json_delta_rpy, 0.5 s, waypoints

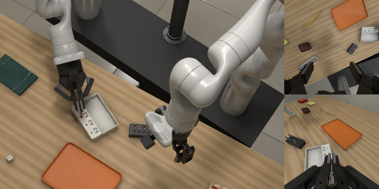R 446 -36 96, 45 66 -60, 82 -57 1, 3. L 457 286 278, 6 -4 -100, -38 -92 1, 85. Camera 913 451 1405, -41 -24 -88, -59 80 6

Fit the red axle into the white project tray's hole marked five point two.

{"right": {"position": {"x": 0.0, "y": 1.1, "z": -8.3}, "grip": 0.00}}
